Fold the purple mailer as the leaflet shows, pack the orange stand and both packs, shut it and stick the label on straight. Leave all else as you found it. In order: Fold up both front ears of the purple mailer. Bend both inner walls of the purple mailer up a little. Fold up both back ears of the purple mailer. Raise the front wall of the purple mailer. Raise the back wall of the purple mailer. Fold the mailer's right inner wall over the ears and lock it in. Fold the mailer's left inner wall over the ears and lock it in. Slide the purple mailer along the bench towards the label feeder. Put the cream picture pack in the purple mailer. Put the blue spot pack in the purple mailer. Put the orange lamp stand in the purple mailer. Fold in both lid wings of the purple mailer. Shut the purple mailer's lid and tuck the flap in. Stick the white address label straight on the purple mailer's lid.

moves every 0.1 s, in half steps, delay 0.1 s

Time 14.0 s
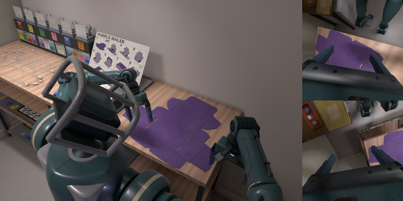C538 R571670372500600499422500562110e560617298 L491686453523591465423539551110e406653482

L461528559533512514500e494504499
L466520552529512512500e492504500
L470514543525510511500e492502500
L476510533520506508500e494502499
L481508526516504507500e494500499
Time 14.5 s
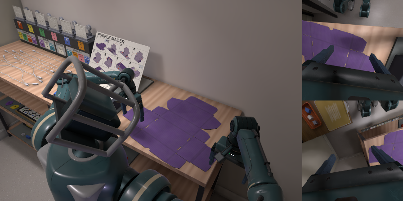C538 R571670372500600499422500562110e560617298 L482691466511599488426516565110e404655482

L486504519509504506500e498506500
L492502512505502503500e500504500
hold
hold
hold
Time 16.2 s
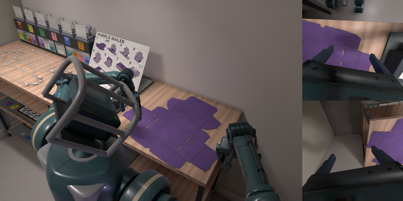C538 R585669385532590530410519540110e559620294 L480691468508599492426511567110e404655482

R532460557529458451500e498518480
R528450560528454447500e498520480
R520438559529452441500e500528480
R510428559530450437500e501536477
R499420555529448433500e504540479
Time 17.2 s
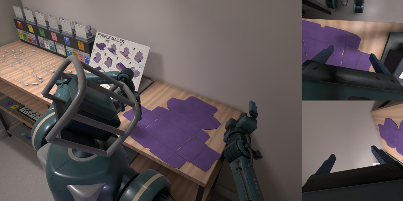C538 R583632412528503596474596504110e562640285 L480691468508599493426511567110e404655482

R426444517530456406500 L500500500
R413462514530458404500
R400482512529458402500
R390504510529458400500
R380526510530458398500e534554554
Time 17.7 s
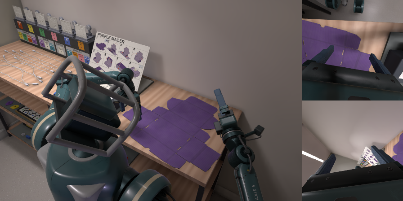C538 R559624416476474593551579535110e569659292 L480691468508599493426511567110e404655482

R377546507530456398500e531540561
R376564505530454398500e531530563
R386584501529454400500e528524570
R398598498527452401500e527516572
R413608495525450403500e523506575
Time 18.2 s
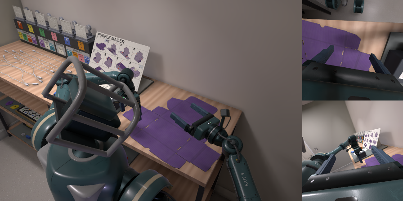C538 R527642417425500566566501575110e577667310 L480691468508599493426511567110e404655482

R433616493524450405500e519496576
R456616493520450408500e517488572
R478612492517450411500e513482573
R497604495512450416500e512478567
R515594495509454423500e506470560
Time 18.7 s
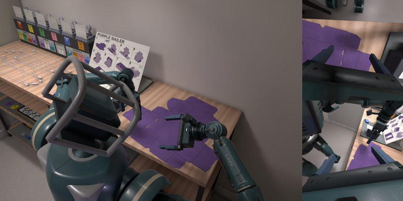C538 R517672415425557533503453588110e581664329 L480691468508599493426511567110e404655482

R528580496506456427500e503468556
R538566498503460432500e501468553
R545554499501464436500e499474547
R547538501499468443500e497474544
R545528501498474451500e495474536
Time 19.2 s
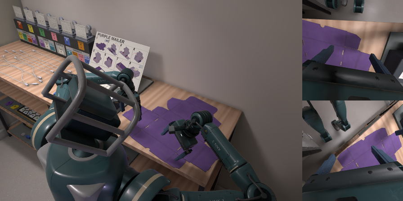C538 R526688415459590515450464579110e582657340 L480691468508599493426511567110e404655482

R544518503498478458500e495472527
R537512503497482464500
R531506502496486472500
R521504502496490480500
R515502501498494488500
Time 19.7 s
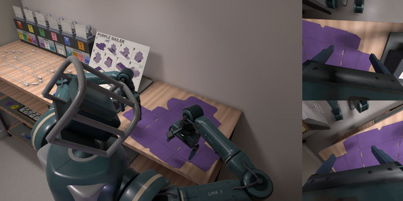C538 R536692415490599507427488568110e580651348 L480691468508599493426511567110e404655482

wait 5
R498500500
hold
hold
hold
R500542500500500500460 L500542500500500500460
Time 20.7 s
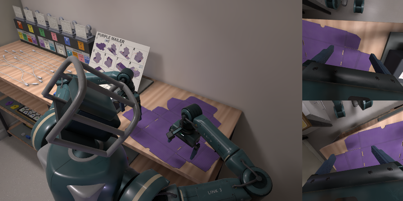C538 R537692415492599507427489567110e580651349 L480691468508599492426511567110e404655482

R500582500500500500460 L500582500500500500460
R500592502500500498460 L502592498500500500460
R498574502500500498463 L504574497502500500462
R496544501 L502544498
hold
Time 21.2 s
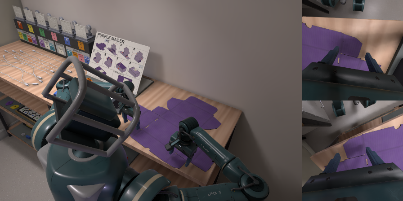C538 R536711416492600506426490567070e580660348 L480710468508599493426510567071e402663482

hold
hold
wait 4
R502500500
hold
hold
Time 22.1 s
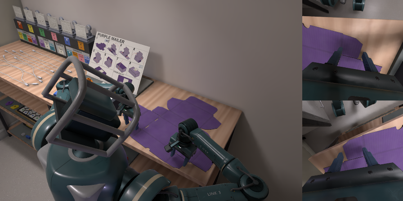C538 R536711416493600507426490567060e580660348 L480710468508599493426510567060e402663482

hold
R500516502502500502500 L500510498
R501530504e500504498 L500518498
R500524502e500506498 L499522496
Re500502500 L499520496
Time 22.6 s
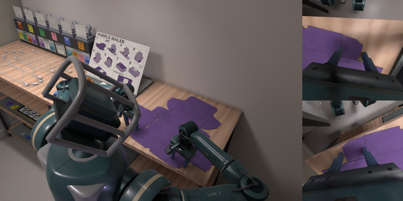C538 R536714416492599507427489567060e580660348 L480712468508599493426510567060e402664482

R500506500 L500514498498500500500
hold
hold
R496506503 L504506497
R493504507 L507506494
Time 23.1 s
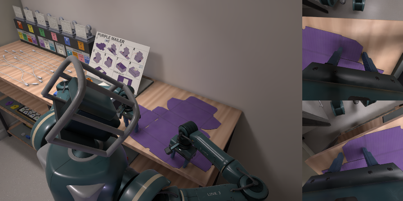C538 R536714416493599507426490567060e580660348 L480714467507599493426510567061e402665482

R492504510 L511504492
R490502510 L512504489
R491500508 L511500492
R493494506 L507494493
R495482505 L510482488
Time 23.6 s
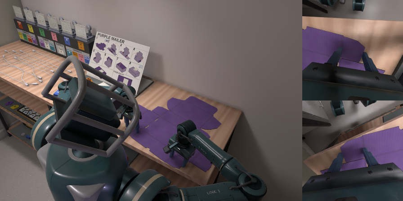C538 R535714417493600506426491567061e580660350 L481714467506600494426509567061e404665482

R496472501502498502500 L512472481498500498500
R509478486502494502500 L518478458497496496500
R521490471503490504500 L522490438497492496500
R521490471503490504500 L524490436497492496500
R511484482503492504500 L522484447497494496500
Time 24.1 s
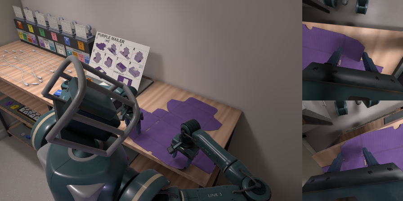C538 R540710412493600506423491563061e581658343 L484709457506600495423508563062e410663483

R495476497 L521478463
R487478507 L518478476
R500498498 L501498496495500497500e494496499
R517522484 L484522511e467504499
R517540484 L482540514
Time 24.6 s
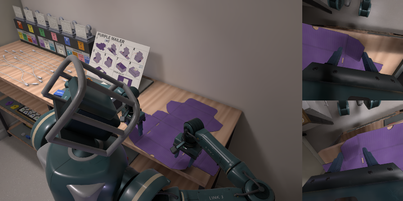C538 R542708410492599507422490562060e582658340 L485707455507600494422510561060e411662483

R509544494 L491542506
R502528500 L498528500
hold
hold
hold
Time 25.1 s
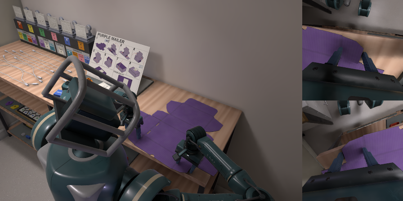C538 R543714409491599507422489562060e582661338 L483713455508599493422511561060e408665482

R500498500500498500490 L502500502500500500490
R498494500 L502496502
R495478503 L505478497
R487462509 L513460491
R481456516 L519456484
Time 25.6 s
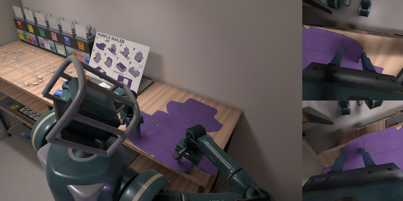C538 R542709409492599507421489561050e582659339 L484709455508599493422510561051e410663483

R473460520500500502497 L527458480500500498496
R467466527505500505500 L534466475497500495500
R461478530509500513490e498492521 L539478470492500489491
R463484530516500519500 L537484472484500481500
R468488525522500526482 L530488476478500474481
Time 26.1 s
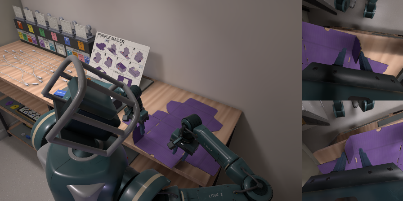C538 R534701416485598512423480560038e581656345 L493701449515598488422519560038e416661483

R473496520522500528500 L525496481478500472500
R475504519522500528500 L525502481480500471500
R475514519517500523500 L525512481483500477500
R474522522513500516500 L526522478486500482500
R474532522508500509500 L526532478
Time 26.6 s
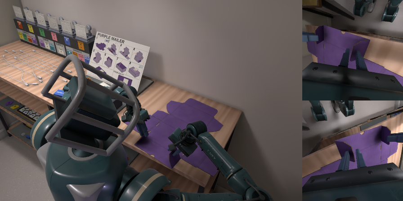C538 R527703421464589528430454555020e581663339 L499703443536589472430546555019e410668482

R477538519 L525538481
R484540513 L518540486
R489534508 L511534492
R495520503 L505520497
hold
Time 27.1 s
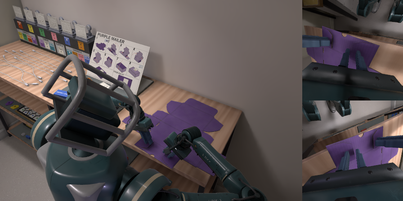C538 R523711424463588530430453554020e581667343 L503711440537589471430546554019e413673481

hold
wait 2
R500500500498500500500 L498498500
R512466489495500497500 L486466511503500504500
R530428476492500489500 L470428524508500511500
R542416465486500480500e505440493 L458416533514500518500e498466509
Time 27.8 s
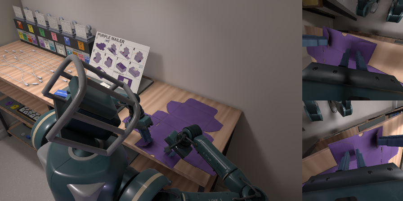C538 R526704422466590527429457556020e581663342 L500703443534590474429543556019e413668482

R552432465481500475540e504442501 L453432542519500525540e502438508
R574464481482500479500e500462498 L463464569517500523500
R593490497487500484500 L476490593514500518500
R608508509489500488500 L485512605509502514500
R611512512489500488500 L488514611509500513500
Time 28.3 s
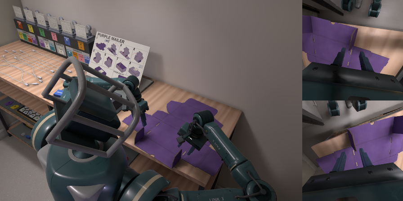C538 R547695418482597514423477560051e581655341 L492695462517598486423522560052e411660483

R611516512491500487500 L488516611508500511500
R606518511492500489500 L485516607510500510500
R595528503494500491500 L480526592508500509500
R576540491496500493500 L474540573506500507500
R554556475497500495500 L462558546505500503500
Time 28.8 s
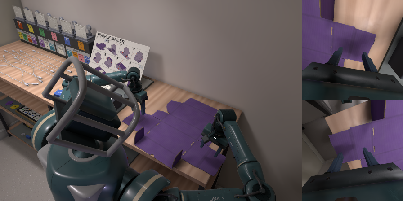C538 R573702419490599507422488561060e582657341 L487702488508599492422511561059e409661483

R536562466 L459562527e458518494
R518542476 L471542510e471506496
R506516491 L488516502e487498498
Le500502500
hold
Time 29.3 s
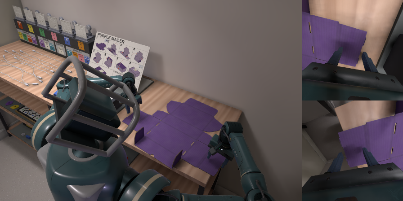C538 R578711415491599507422489561060e582660336 L481710491508599493422510561059e403663482

hold
R498510500 L502516500
R500518502 L502530500
R500522502 L502526500
R500520502
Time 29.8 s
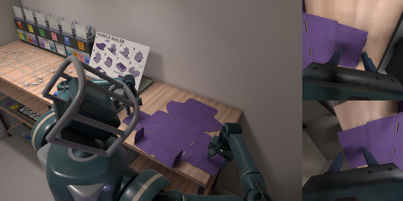C538 R578714415492599507422489561060e582661336 L481714491508599494422510561059e403664482

R500514500
hold
hold
R500500502
hold
hold
R500500502
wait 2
R497500505 L504506497
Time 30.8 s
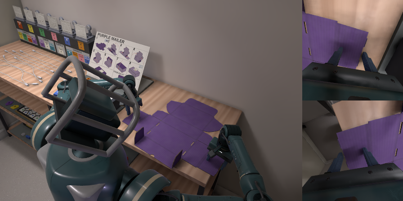C538 R578715415492599507422489561060e582661336 L481714491508600494422510561059e403664482

R493500507 L507506494
R493498507 L511506492
R493498506 L512504489
R495496505 L510500490
R495490505 L511494492
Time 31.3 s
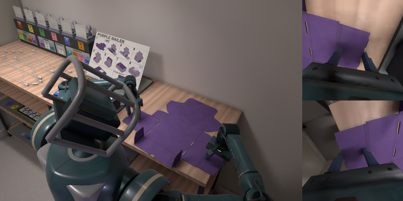C538 R577715416492599506422490562061e582661337 L482714491507600495421508561060e404664482

R491478506 L511482492
R487468509 L512468489
R484464511 L516462487
R480464514 L519462484
R479470517 L523466481
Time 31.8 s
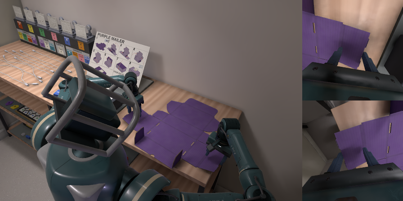C538 R576707417493600506422491562062e582658339 L483707490507600495421508561061e406662482

R475472517 L524470479
R473474520 L528474476
R472478522 L530478476
R470482522e498486521 L531482473e513496502
R473486520 L528486476e516494501
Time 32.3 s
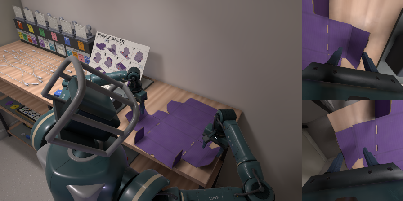C538 R570699421493600506422491562061e581655344 L488698485507600495421509561060e412659483

R496492501 L504494491e498494500
R518500480 L482498510e475498499
R526504487 L482502522
R522504510 L505504525
R518510547 L542512528
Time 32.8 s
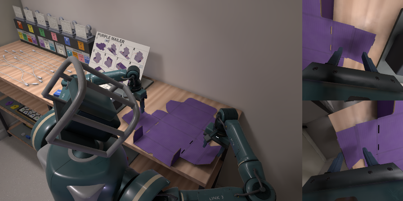C538 R573699421492599507422489561060e581655343 L488698488508599493422510561059e411658483

R512514577 L573514528
R509516592 L588516529
R509516592 L588516531
R507518586 L583518528
R505524576 L572524524
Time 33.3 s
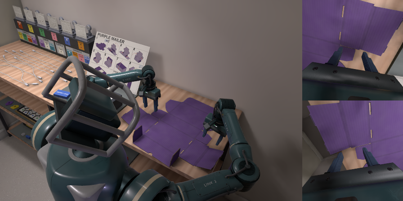C538 R576703443491599506422489561060e575656365 L509702496508599493422511561059e433659481

R502538551 L547538513
R499548525 L524548505
R500534508 L509534502
hold
hold
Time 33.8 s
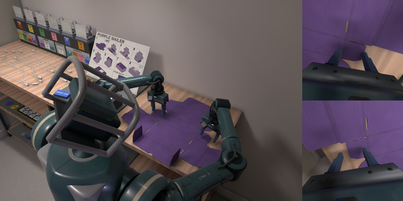C538 R576711450492599507422489561060e572659372 L516711498508599493422510561059e440662478

hold
hold
hold
R500500498
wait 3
R491500506 L493500507
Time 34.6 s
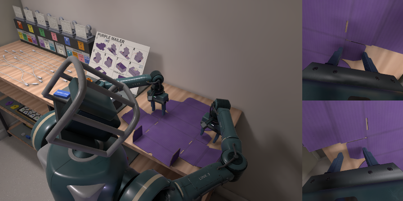C538 R576711450492599507422489561060e572659372 L516710498508599493422510561059e440662478

R484500509500502500500 L487500515500502500500
R487500509 L488500513
hold
R500500500
hold
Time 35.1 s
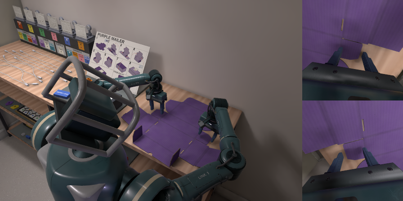C538 R574711451492599507422489562060e571659373 L514710500508599493422510562059e439662479

R500502500 L500502500
R500516500 L502516500
R498530502 L502530500
R498524502 L502526500
R500510500
hold
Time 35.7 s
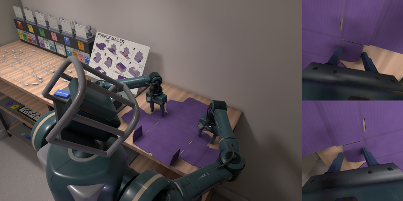C538 R573714452492599507422490562060e571661373 L514714500508599494422510562059e439663479

hold
R498506502 L502508498
R495506503 L504506497
R493506506 L507506494
R491504506 L509506492
R489504508 L511504492
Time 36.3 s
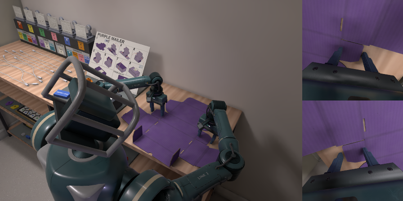C538 R573714452493600506422491562061e571661374 L514714499507600494422509562060e440663478

R489502508 L509504492
R491500506 L507500494
R491494506 L507494494
R491482506 L509484492
R489472508 L510474490
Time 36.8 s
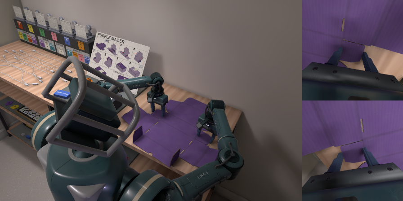C538 R572714453493600506422491562061e571660374 L515713499507600494422509562060e440662478

R486468511 L512470487
R484470511 L514470487
R480472514 L517472484
R482478512 L516478487
R498498500 L500498498
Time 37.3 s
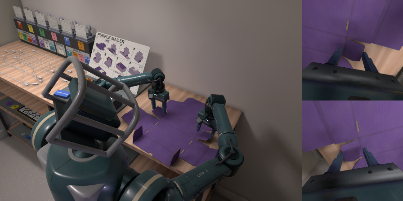C538 R571706454493600506422491562061e570656376 L517706498507600495422509562060e442659478

R516524487 L484524511
R518542486 L482540514
R509542494 L491542508
R502528498 L498528502
hold
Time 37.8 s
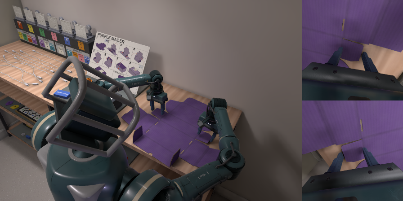C538 R573713452492599507422489562060e571661373 L514713499508599493422510562059e439663479

R500500500 L500500500
hold
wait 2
R502500498500500500490 L500500498500500500491
R502496498 L500496498
R496478503 L505478495
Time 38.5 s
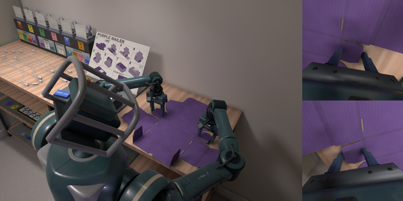C538 R573714452492599507422489562053e571661373 L514713499508599493422510562052e439663479

R487460509 L510460490
R481454516 L519454484
R475460519500500502496 L524458479500500498496
R468468525503500505500 L532468475495500495500
R461476530508498511491 L539478470490500490491
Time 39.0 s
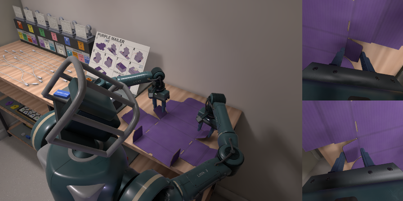C538 R569704455492599507422489562047e569656377 L518703496509599494422511562047e443658477

R465486530516500519500 L537488470484500483500
R468492525520500527482 L532492475481500475481
R474498522522500528500 L525496481478500472500
R476504521522500526500 L523502483478500472500
R477512519519500523500 L525512481483500477500
